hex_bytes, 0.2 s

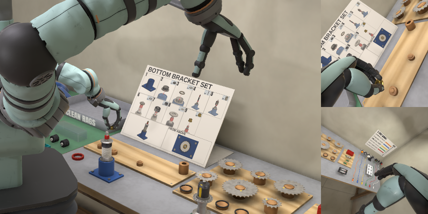R 124 270 942, 0 100 0, 91 0 41, 81, tips 13 -10 103, 18 89 104, 3 90 105. L -138 729 1759, 0 100 1, -86 1 -52, 7, tips 13 -30 104, 20 -49 105, 5 -51 106. Base. Camera 858, 2 35 94, 100 -5 0

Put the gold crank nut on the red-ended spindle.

8008008008008008000008008008008008008008008008009918F86B77FE7F8928FFF800800800800800800800800800800800800
